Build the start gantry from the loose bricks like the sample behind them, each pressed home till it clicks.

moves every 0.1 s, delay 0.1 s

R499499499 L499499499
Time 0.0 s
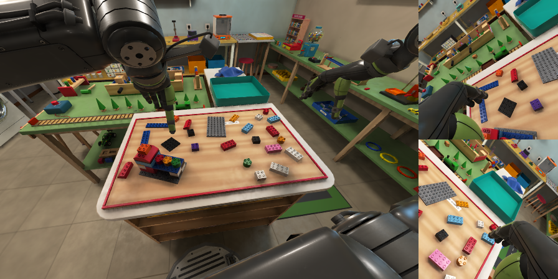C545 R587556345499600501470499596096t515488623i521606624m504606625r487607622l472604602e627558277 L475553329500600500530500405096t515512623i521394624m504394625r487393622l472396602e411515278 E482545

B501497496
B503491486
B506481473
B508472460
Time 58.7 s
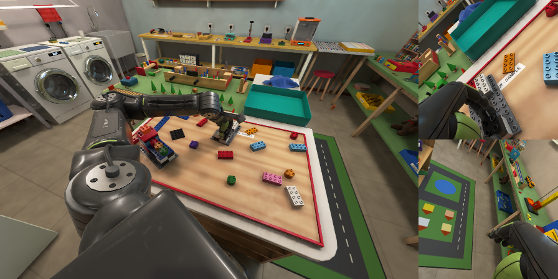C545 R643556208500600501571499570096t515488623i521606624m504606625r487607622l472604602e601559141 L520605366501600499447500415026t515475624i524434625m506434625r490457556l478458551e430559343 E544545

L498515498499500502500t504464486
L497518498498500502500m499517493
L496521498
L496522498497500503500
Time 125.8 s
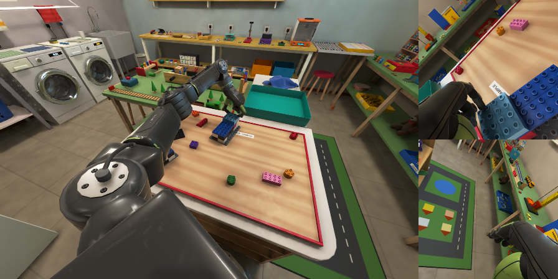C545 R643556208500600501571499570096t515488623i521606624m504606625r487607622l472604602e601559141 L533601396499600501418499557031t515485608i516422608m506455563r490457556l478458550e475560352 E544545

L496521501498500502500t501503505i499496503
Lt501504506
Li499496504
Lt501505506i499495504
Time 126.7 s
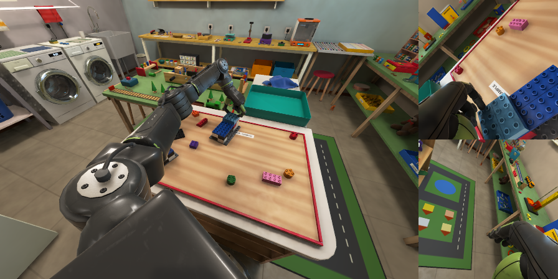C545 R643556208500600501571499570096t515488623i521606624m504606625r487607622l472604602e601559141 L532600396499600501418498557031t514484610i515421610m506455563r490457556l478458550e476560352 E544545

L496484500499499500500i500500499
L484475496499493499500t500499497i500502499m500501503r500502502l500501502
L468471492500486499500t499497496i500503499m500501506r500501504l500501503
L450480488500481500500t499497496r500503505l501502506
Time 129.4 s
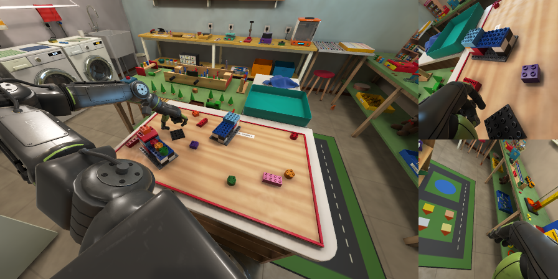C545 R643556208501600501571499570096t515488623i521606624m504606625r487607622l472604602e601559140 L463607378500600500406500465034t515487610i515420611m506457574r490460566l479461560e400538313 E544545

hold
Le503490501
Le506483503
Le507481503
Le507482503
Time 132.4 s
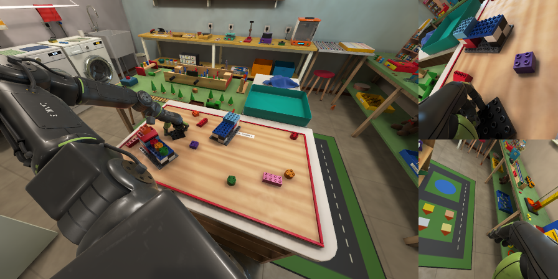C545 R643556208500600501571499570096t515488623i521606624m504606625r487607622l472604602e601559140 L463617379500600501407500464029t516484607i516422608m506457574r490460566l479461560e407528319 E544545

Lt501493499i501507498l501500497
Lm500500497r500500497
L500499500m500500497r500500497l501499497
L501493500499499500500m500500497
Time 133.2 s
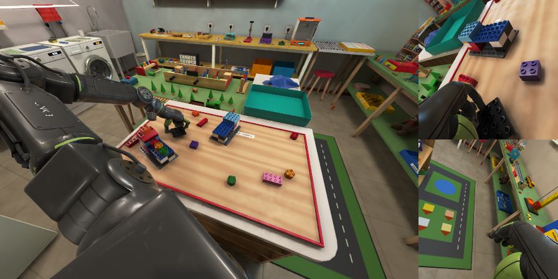C545 R643555208501600501571499570096t515488623i521606624m504606625r487607622l472604602e602559140 L466610379500600500408500461029t516484608i516422608m506457567r490460560l479461554e407526318 E544545

L551475511500486500500
L556478512500486499500
L557480512500486499500m500499498r499499499l500499499e561458519
L557481511500486499500e569459514
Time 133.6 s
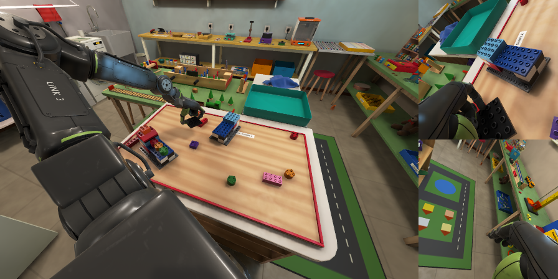C545 R643556208501600501571499570096t515488623i521606624m504606625r487607622l472604602e601559140 L487600384499600500417499444029t516484608i516422608m506457564r490459558l479460552e422513325 E544545

L557483511500486500500e568469510
L554485511501486500500m500499500r500499499l500499499e564479506
L551488511501487499500e559486503
L545493510500489498500e544497505
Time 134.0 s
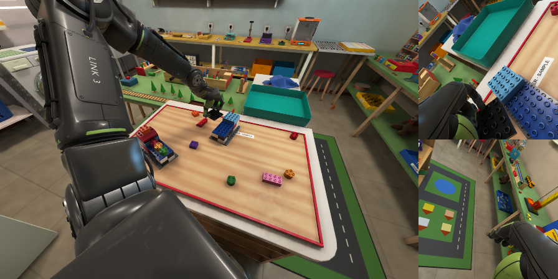C545 R643556208500600501571499570096t515488623i521606624m504606625r487607622l472604602e601559140 L511593388498600500430499429030t516484608i516422608m506456563r490458557l478459551e451499330 E544545

L537497508500490499500e528506508
L526503507500492499500e517510510
L517508505501494499500e512510509
L507509503e506508507
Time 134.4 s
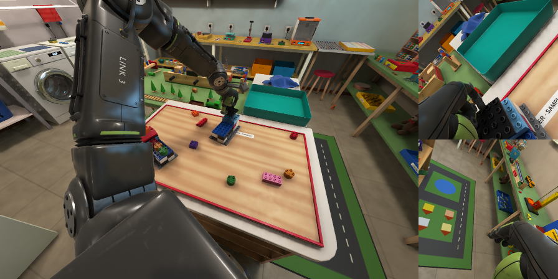C545 R643556208500600501571499570096t515488623i521606624m504606625r487607622l472604602e601559140 L528592391499600500440499420030t516484608i516422608m506455563r490458556l478458551e465500333 E544545

L501507501e502505504
L499503500
L499501499
hold
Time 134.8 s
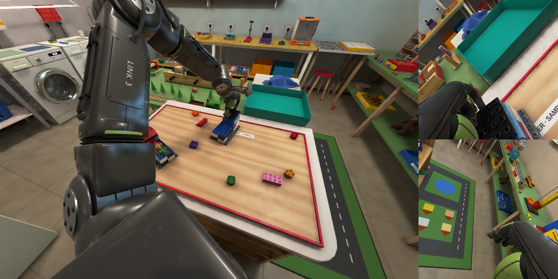C545 R643556207500600501571499570096t515488623i521606624m504606625r487607622l472604602e601559140 L531595392499600501442500418030t516484608i516422608m506455563r490458556l478458551e467503335 E544545

hold
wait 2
L498499500
L497499500
hold
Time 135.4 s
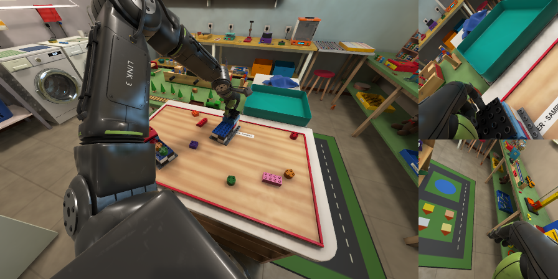C545 R643556208500600501571499570096t515488623i521606624m504606625r487607622l472604602e601559140 L530595391499600501442500418030t516484608i516422608m506455563r490458556l478458551e467502335 E544545

hold
hold
L500502499499500500500
L500504499498501499500e492509507
L500504499e490510507
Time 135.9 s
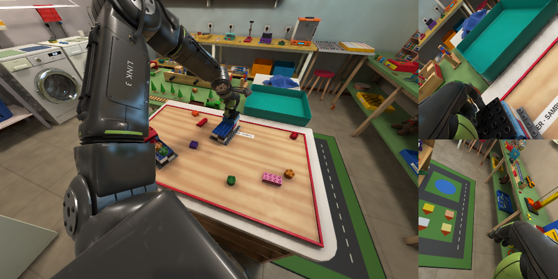C545 R643556208500600501571499570096t515488623i521606624m504606625r487607622l472604602e601559140 L530596391499600500442500418030t516484608i516422608m506455563r490458556l478458551e466503335 E544545

L499503500e493507505
L499505500e497506504
L499506500e499505504
L499505500
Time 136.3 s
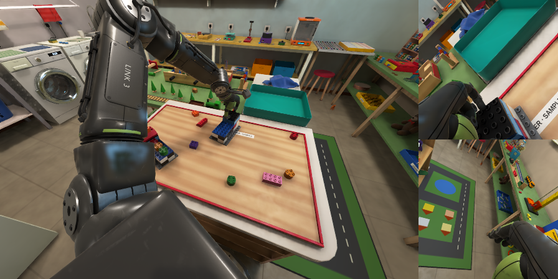C545 R643556208500600501571499570096t515488623i521606624m504606625r487607622l472604602e601559140 L531598391500600499442500419030t516484608i516422608m506455563r490458556l478458551e463506338 E544545

hold
hold
L499502500t500495499i501505499r500499500
L499500500t500498500i500502500e494504502
L499503499t500501501i500499502r500501500e493507504
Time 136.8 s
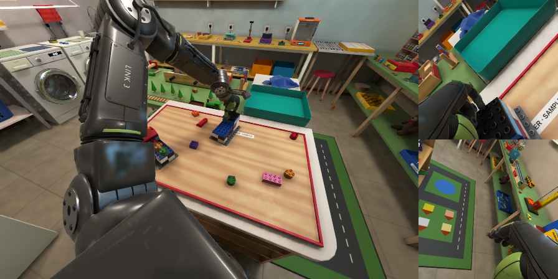C545 R643556208500600501571499570096t515488623i521606624m504606625r487607622l472604602e601559141 L531598391501600499442500419030t516484607i516422608m506455563r490458556l478458551e463507338 E544545

L498507498t500502502r500501500e495507504
L496513497501500500500e497508505
L495520496t500502502i500499502e496511506
L495522497495500505500e501514508
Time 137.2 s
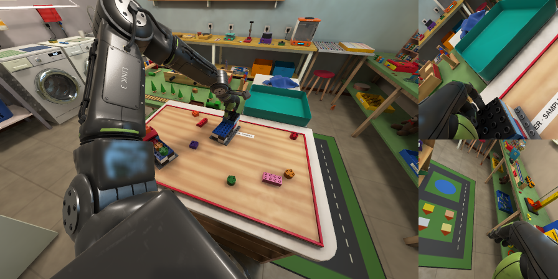C545 R643556208500600501571499570096t515488623i521606624m504606625r487607622l472604602e601559141 L531599391501600501442502419030t516483607i516421608m506455563r490458556l478458551e460509340 E544545

L496521499490500508500t500504503i500500503e503517510
L495521498493500505500t500506504e501514508
L494522496499501501500i499500505e499507504
L494522495500501501500t500505503i499499506
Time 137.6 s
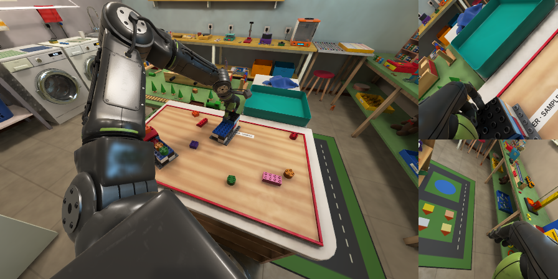C545 R643556208501600501571499570096t515488623i521606624m504606625r487607622l472604602e601559141 L531599392498600496442496419030t516483608i516421607m506455563r490458556l478458551e459513343 E544545

Lt500506504i499499506
Lt500507504i499500506
Lt500508504
L495521497497500503500t500509504i499499506
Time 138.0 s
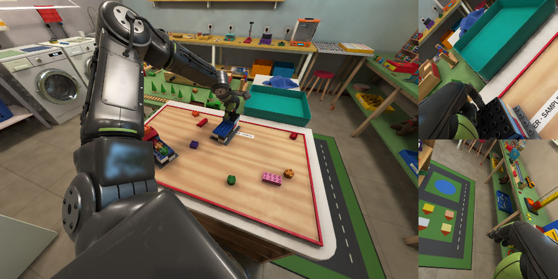C545 R643556208501600501571499570096t515488623i521606624m504606625r487607622l472604602e601559141 L531599392500600499442500419030t515483609i515421609m506455563r490458556l478458551e458513343 E544545

L497511499498500502500e494509504
L498499500499501501500t500509503e489508502
L499492501e491502499
L499485501t500498498i499497502
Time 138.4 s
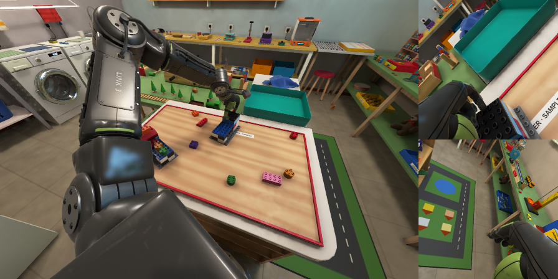C545 R643556208500600501571499570096t515488623i521606624m504606625r487607622l472604602e601558141 L530597391500600499441500419038t515491612i515421614m506455563r490458556l478458551e455514342 E544545

L499478498499500501500t500495498i500499499m500501502r500500502l500501501
L497477496498500502500t500495498i501500497m500501506r500500504l500502504
L497482496i501500496r500501503l501503504
L497489498499500501500m500500506r500501506l501501505
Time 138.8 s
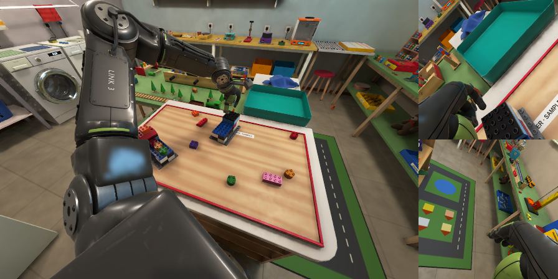C545 R643556208500600501571499570096t515488623i521606624m504606625r487607622l472604602e601558140 L530589390498600497441497419034t515487610i515420613m506456567r490458559l478460553e452512340 E544545

L498495499i500500499m500500506
Lr500500504l500500503
hold
L499499500r500500502l500500502
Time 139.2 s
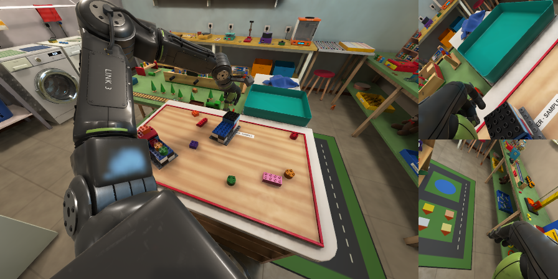C545 R643556207500600501571499570096t515488623i521606624m504606625r487607622l472604602e601558140 L529587390497600497441496419033t515486610i515420611m506456574r490459564l478461558e451512339 E544545

B500501501
B498505510
B496513526
B493522544
B491528556
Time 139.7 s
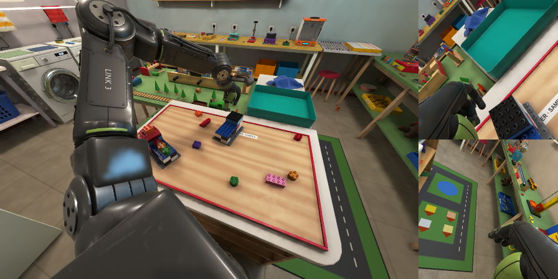C545 R643556208500600501571499570096t515488623i521606624m504606625r487607622l472604602e600559141 L529587390497600497441496419033t515486610i515420611m506456574r490459566l478460559e450512340 E544545

B489531562
B490530559
B491525551
B494518537
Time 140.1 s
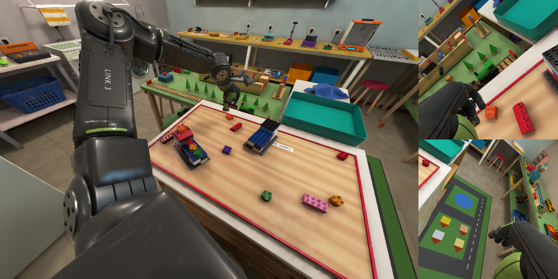C545 R643555207501600500571499570096t515488623i521606624m504606625r487607622l472604602e602558140 L529588390498600496442496419033t515486610i515420611m506456574r490459566l478460559e452512339 E544545

B497509519
B499505511
B500509520
B500519538
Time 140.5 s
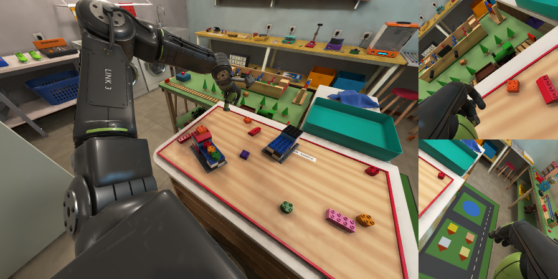C545 R643555207501600501571499570096t515488623i521606624m504606625r487607622l472604602e601559140 L530587389498600497441496419033t515486610i515420611m506456574r490459566l478460559e452511339 E544545

B499528553
B499533560
B499533561
B499529554
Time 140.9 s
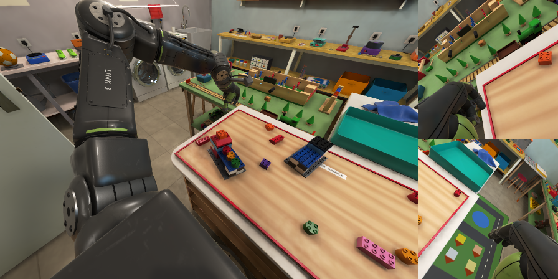C545 R643556208500600501571499570096t515488623i521606624m504606625r487607622l472604602e601558141 L528588390497600497441496419033t515486610i515420611m506456574r490459566l478460559e450512340 E544545

B499521541
B499512524
B500505512
B502507516
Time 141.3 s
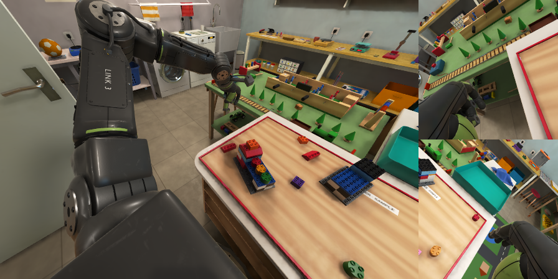C545 R643555207501600500571499570096t515488623i521606624m504606625r487607622l472604602e602559139 L529588389498600496441496419033t515486610i515420611m506456574r490459566l478460559e452511338 E545545

B505516532
B507525549
B508531559
B508532562
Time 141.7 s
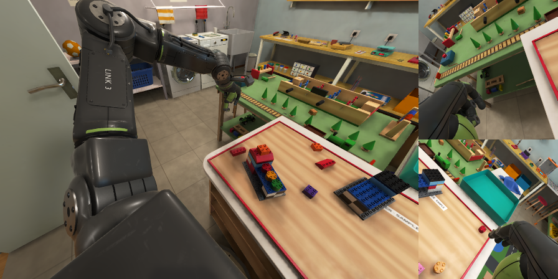C545 R643556208500600501571499570096t515488623i521606624m504606625r487607622l472604602e600558142 L529587390497600497441496419033t515486610i515420611m506456574r490459566l478460559e450512341 E544545

B507530557
B505524546
B503515530
hold
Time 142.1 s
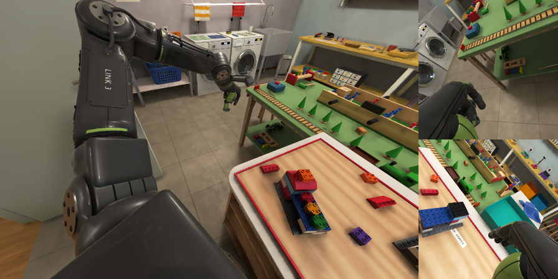C545 R643555207500600500571500570096t515488623i521606624m504606625r487607622l472604602e601558139 L529588389498600496441496419033t515486610i515420611m506456574r490459566l478460559e452511338 E544545

hold
hold
hold
hold
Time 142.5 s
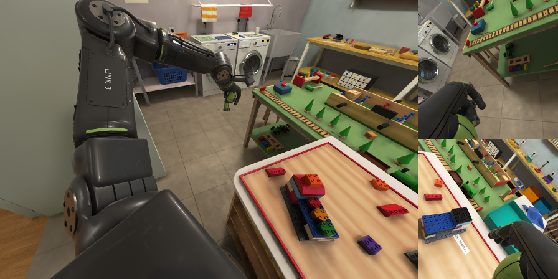C545 R643556207500600501571499570096t515488623i521606624m504606625r487607622l472604602e601559141 L529587390497600497441496419033t515486610i515420611m506456574r490459566l478460559e451511340 E544545

hold
hold
hold
hold
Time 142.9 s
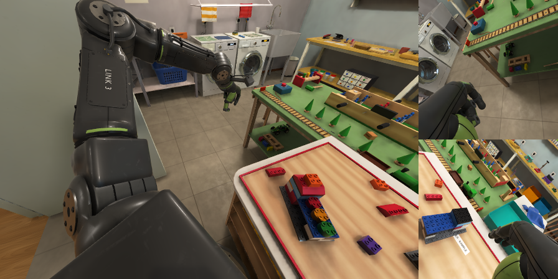C545 R643556207500600501571499570096t515488623i521606624m504606625r487607622l472604602e601558140 L529587390497600497441496419033t515486610i515420611m506456574r490459566l478460559e451512339 E544545

E498500
E484500
E458500
E426500
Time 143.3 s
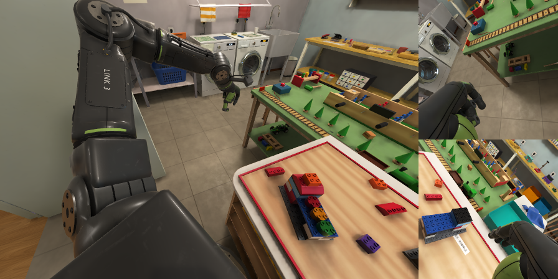C545 R644556210500600501570499571096t515488623i521606624m504606625r487607622l472604602e602559142 L527587390497600497443496418033t515486610i515420611m506456574r490459566l478460559e450512339 E544545

E394500
E369500
E351500
E344500
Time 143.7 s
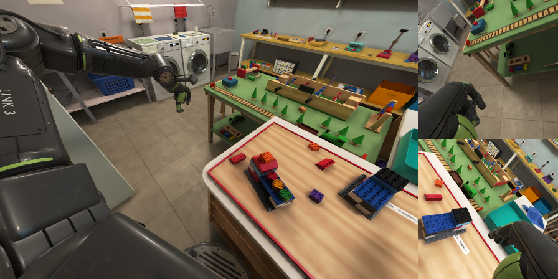C545 R641556266500600501537499593096t515488623i521606624m504606625r487607622l472604602e629558187 L464587387499600496478496402033t515486610i515420611m506456574r490459566l478460559e412512310 E521545

E346500
E358500
E379500
E409500
